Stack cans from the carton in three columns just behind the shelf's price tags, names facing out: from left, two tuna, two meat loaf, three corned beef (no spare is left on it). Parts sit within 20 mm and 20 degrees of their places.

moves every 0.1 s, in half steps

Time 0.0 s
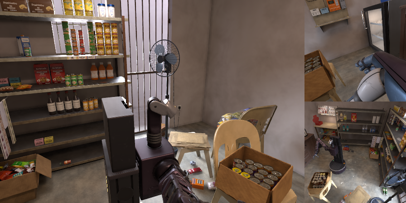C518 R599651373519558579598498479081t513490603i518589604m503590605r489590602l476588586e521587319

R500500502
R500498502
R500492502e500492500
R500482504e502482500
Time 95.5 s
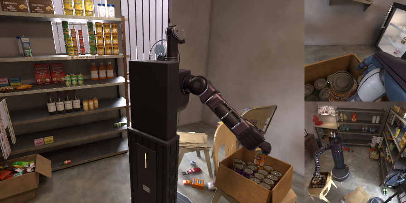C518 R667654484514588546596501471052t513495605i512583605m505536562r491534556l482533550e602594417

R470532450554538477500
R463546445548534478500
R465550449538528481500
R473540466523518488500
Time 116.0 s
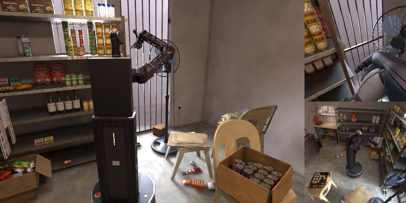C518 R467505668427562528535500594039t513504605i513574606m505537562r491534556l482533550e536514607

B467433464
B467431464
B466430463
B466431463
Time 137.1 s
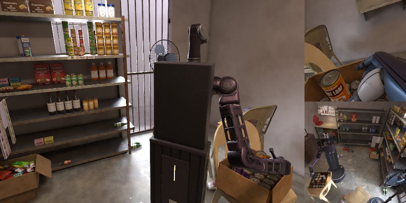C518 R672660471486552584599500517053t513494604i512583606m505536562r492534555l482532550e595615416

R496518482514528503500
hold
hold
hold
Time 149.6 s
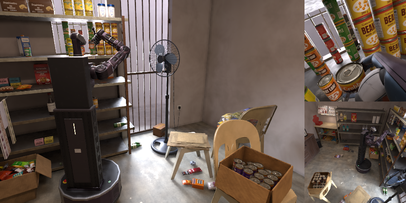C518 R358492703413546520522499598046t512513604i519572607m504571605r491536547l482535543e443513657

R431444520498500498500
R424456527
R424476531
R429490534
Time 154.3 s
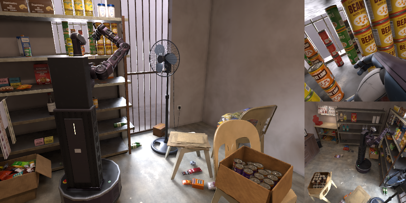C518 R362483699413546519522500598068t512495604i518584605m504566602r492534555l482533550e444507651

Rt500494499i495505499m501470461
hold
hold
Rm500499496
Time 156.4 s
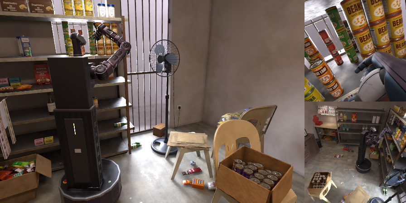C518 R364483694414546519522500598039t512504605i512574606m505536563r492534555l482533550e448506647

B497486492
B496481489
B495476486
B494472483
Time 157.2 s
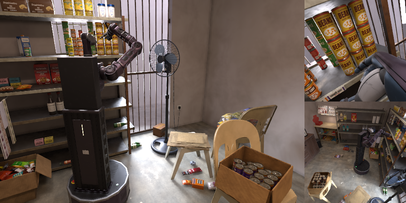C518 R396483688416546527530500595039t512504605i512574606m505536563r492534555l482533550e475506633

B489452471
B489447469
B488445468
B487441466
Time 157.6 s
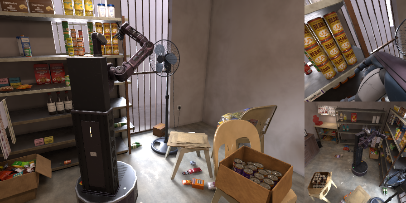C518 R425483679418546534538500592039t512504605i512574606m505536563r492534555l482533550e500506618

B486440464
B485436462
B484434461
B484433461
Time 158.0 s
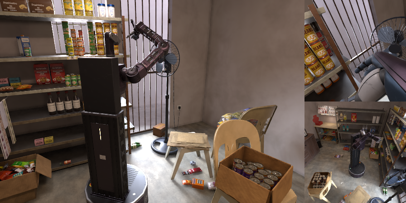C518 R461483665422546542548500588039t512504605i512574606m505536563r492534555l482533550e528506597

B484433460
B484431459
B483429458
B483429458
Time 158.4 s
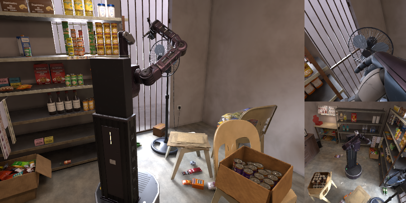C518 R497483646428547551558500582039t512504605i512574606m505536563r492534555l482533550e557506570

B483429459
B484429458
B484429458
B484431459
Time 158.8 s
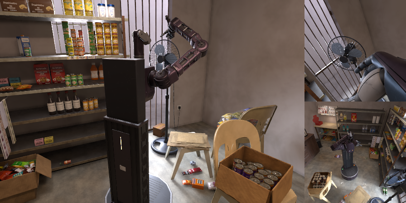C518 R533483621434546559567500574039t512504605i512574606m505536563r492534555l482533550e582505539

B484432461
B484433461
B484435461
B485438463
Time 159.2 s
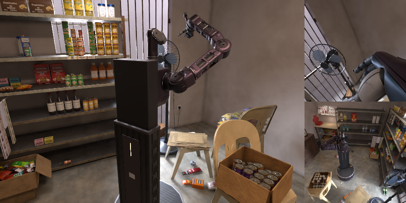C518 R564483594441546566575500566039t512504605i512574606m505536563r492534555l482533550e603505507

B486440465
B487442466
B488445467
B489449470
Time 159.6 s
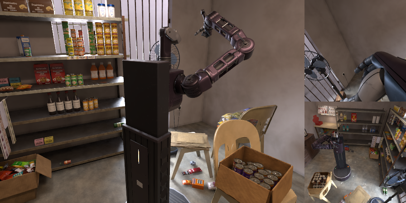C518 R587483568448546572581500558039t512504605i512574606m505536563r492534555l482533550e618505478

B489452472
B490456474
B491459476
B492464479
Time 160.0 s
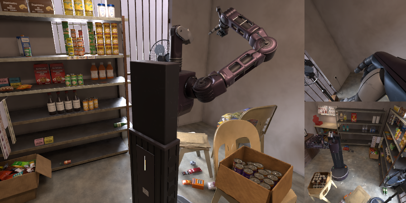C518 R603483547454546576585500552039t512504605i512574606m505536563r492534555l482533550e628505455

B493468482
B494473484
B495477486
B496482489
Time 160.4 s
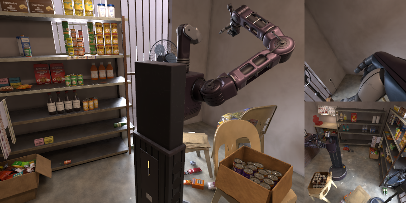C518 R612483534457546578588500548039t512504605i512574606m505536563r492534555l482533550e633505439

B498487492
B499492496
hold
hold
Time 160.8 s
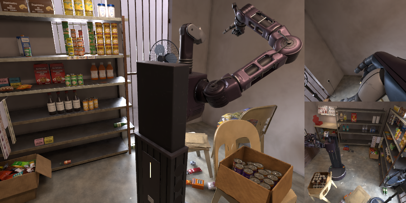C518 R616483528458546578588500547039t512504605i512574606m505536563r492534555l482533550e635505434

hold
hold
hold
R512536495496488496500
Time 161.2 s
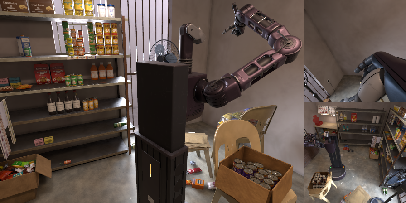C518 R616483528459546578588500547039t512504605i512574606m505536563r492534555l482533550e635505434

R523576492489474491500
R537614489483462487500
R541628486481456486500
R541636484481452484500
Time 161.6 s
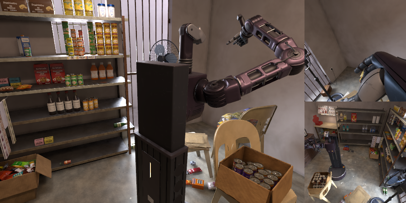C518 R621501525447556564577500564039t512504604i512574606m505536563r492534555l482533550e642519430

R541636484484452483500e530588475
R541638484484452481500e522582480
R541636484486452479500e517576486
R539638485488452477500e514576495
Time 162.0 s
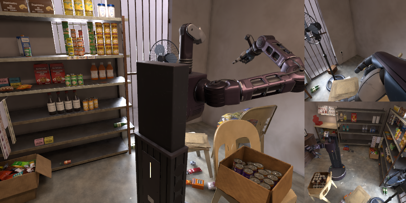C518 R628524522439566543557500582039t512504604i512574606m505536563r492534555l482533550e647535427

R539636485490452477500e510570501
R537636483490454477500e506564501
R539638483492454475500e505562506
R536636479494458474500e502554502
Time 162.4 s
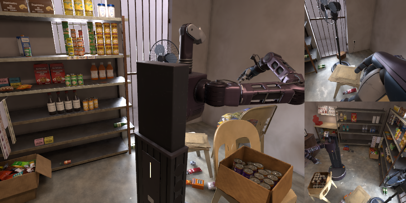C518 R636551518439577518529500596039t512504604i512574606m505536563r492534555l482533550e648547427

R534636477496462476500
R533636469498470476500
R531634465498476476500
R529630461500484478500
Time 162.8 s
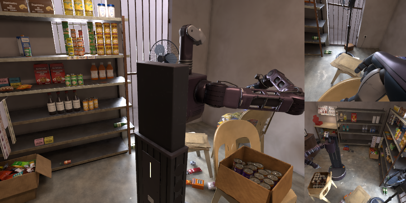C518 R644580511451587503505500600039t512504604i512574606m505536563r492534555l482533550e647558425

R527630460500488478500e489540465
R524626456500494480500
R524626452500498478500
R522626448500502480500
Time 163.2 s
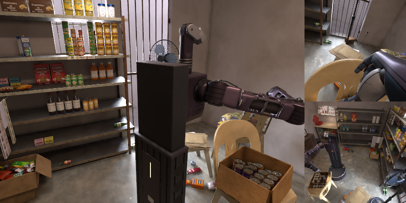C518 R649602504461592500499500600039t512504604i512574606m505536563r492534555l482533550e645566418

R523624446500506480500
R521624446498508482500
R522624448498508480500
R521624446498508480500e479530470
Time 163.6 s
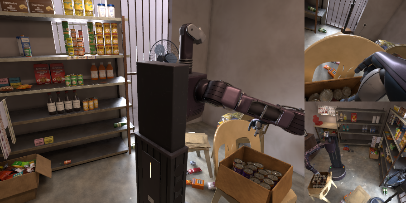C518 R654629492474597501503500600039t512504604i512574606m505536563r492534555l482533550e641573410

R522624448500508480500e480530476
R518618454500508480500
R513614463500506476500
R504600480498504472500
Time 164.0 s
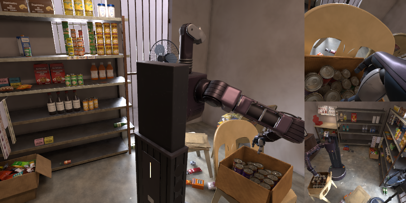C518 R658649484485599501507500600039t512504604i512574606m505536563r492534555l482533550e637579407

R497584492498502472500
R496550500498500482500
hold
hold
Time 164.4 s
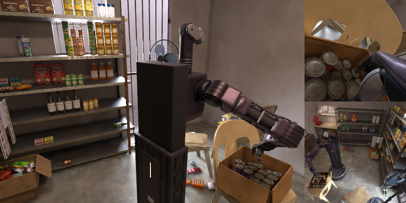C518 R659663482499600500508500600039t512504604i512574605m505536563r492534555l482533550e635584408

R498500500
hold
R498514504500500498500
R499540512
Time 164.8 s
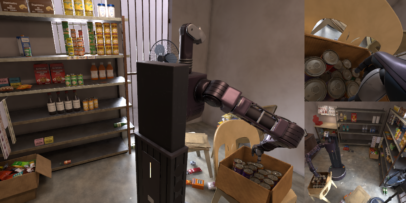C518 R659665482500600500508500600039t512504605i512574606m505536563r492534555l482533550e635585409

R497562516
R495568516
R497558510
R498552504
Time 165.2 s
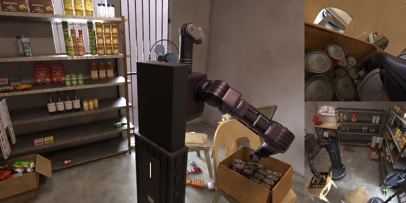C518 R659676485500600500508500600039t512504604i512574605m505536563r492534555l482533550e633593415

R498546500
R498542500
R498532500
hold
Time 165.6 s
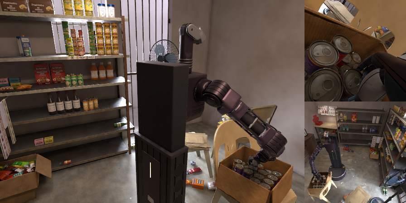C518 R659684485500600500508500600039t512504605i512574605m505536563r492534555l482533550e629599420

R498504500
hold
Rt500504500i500496500
hold
Rt500504500i500496500
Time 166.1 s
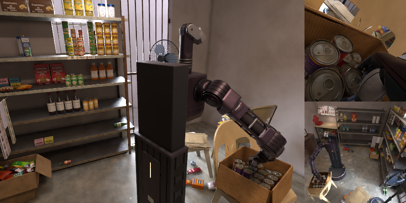C518 R659685485500600500508500600035t512507605i512572605m505536563r492534555l482533550e629599420

Rt500504500i500501500
hold
Rt500504500
Rt501505500i501493500m500500499
Rt501516498i502481498m500500498r500500498l500500498
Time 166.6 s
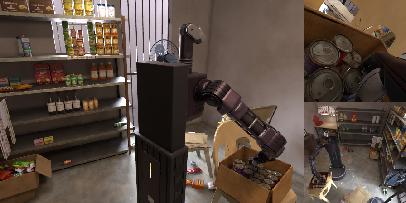C518 R659685485500600500508500600031t513510605i513571606m505536562r492534555l482533550e629599420

Rt502527494i503471494m500500497l501500498
Rt502530493i503471494m500500497r500500498
R500486502t502532492i503470493m500500497r500500498l501501498
R500466502m500500497r500500498e521470484
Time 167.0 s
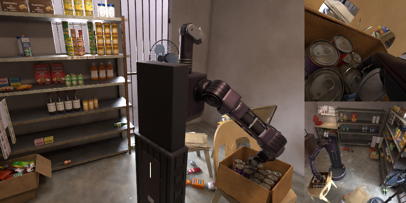C518 R659684485500600500508500600029t512511605i514569605m505536559r492534552l483533547e629599420

R500436502r500500498l500500498
R498406500t504531491i502469492m500500497r500500498l500500498
R498390500
R498388500m500500497r500500498l500500498
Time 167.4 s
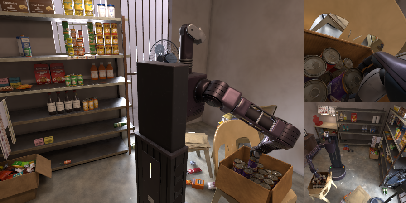C518 R659669485501600500508500600029t512512604i514570605m505536556r492534550l482534545e635587413

R496416500500500500500
R498452500m500501498r500501498l500501498
hold
hold
